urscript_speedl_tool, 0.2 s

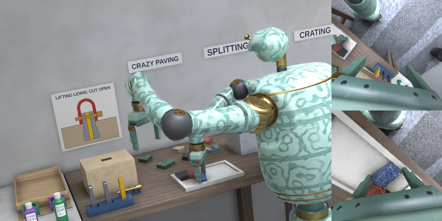R 48 775 1829, 0 100 0, -30 0 -95, 85. L -136 501 1555, 0 100 0, -64 0 -77, 110. Base. Camera 1608, -3 25 97, 99 14 0

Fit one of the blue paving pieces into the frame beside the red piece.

speedl(in_tool([-0.002, 0.000, 0.001, 0.00, 0.00, 0.00]), a=5) # right
rq_move(24) # right
speedl(in_tool([0.000, 0.000, 0.000, 0.00, 0.00, 0.00]), a=5) # left
rq_move(0) # left
set_base([0.000, 0.000, 0.00])
